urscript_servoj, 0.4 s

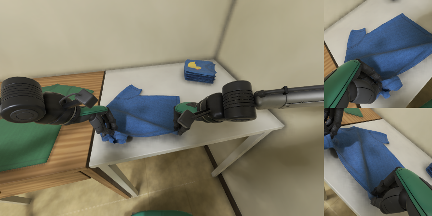R joints 129 54 -123 136 63 -46 69, 413 -58 50, -11 12 -99, 88 47 -4, 0, tips 15 38 125, 22 50 126, 5 47 125, -12 47 122, -27 49 110. L joints 63 79 -53 141 72 -69 60, 391 166 57, -25 -23 -94, -97 12 23, 0, tips 18 -54 119, 22 -64 127, 4 -52 124, -12 -50 122, -28 -52 109. Torso joints 167. Base. Head 0 34. Camera 185 0 407, 68 0 -74, 0 -100 0
servoj([2.2572, 0.9346, -2.1454, 2.3773, 1.1071, -0.7957, 1.2086]) # right
rq_move(255) # right
set_thumb([0.015, 0.038, 0.125]) # right
set_index([0.022, 0.050, 0.126]) # right
set_middle([0.005, 0.047, 0.125]) # right
set_ring([-0.012, 0.047, 0.122]) # right
set_little([-0.027, 0.049, 0.110]) # right
servoj([1.1007, 1.3850, -0.9174, 2.4571, 1.2596, -1.2074, 1.0539]) # left
rq_move(255) # left
set_thumb([0.018, -0.054, 0.119]) # left
set_index([0.022, -0.064, 0.127]) # left
set_middle([0.004, -0.052, 0.124]) # left
set_ring([-0.012, -0.050, 0.122]) # left
set_little([-0.028, -0.052, 0.109]) # left
set_torso([0.167])
set_base([0.000, 0.000, 0.0000])
set_head([-0.0006, 0.6014])

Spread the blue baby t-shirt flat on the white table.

servoj([2.2754, 0.8505, -2.1470, 2.3380, 1.3056, -0.8603, 1.1365]) # right
set_thumb([0.018, 0.060, 0.116]) # right
set_index([0.020, 0.038, 0.121]) # right
set_middle([0.005, 0.042, 0.123]) # right
set_ring([-0.012, 0.048, 0.122]) # right
set_little([-0.027, 0.050, 0.110]) # right
servoj([1.1713, 1.3319, -0.9882, 2.4408, 1.3553, -1.3407, 0.9999]) # left
set_thumb([0.020, -0.077, 0.104]) # left
set_index([0.019, -0.033, 0.114]) # left
set_middle([0.005, -0.045, 0.120]) # left
set_torso([0.166])
set_base([0.000, 0.000, -0.0005])
